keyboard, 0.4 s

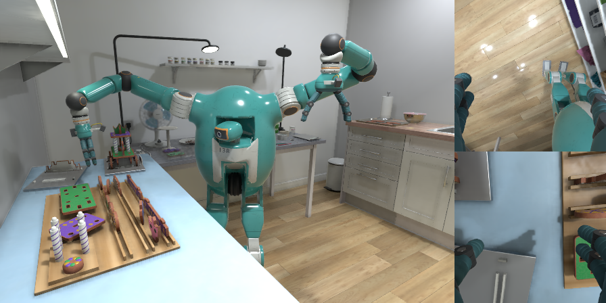R -568 303 1067, 9 100 4, 48 -1 -88, 107, tips 0 -63 145, 12 61 146, -12 61 146. L 341 115 923, 0 100 0, -100 0 3, 126, tips 0 75 145, 12 -74 147, -12 -74 147. Base. Camera 414, 0 25 97, 100 0 0

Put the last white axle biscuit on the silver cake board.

R> d79 r2 s51 i1 q5 l2
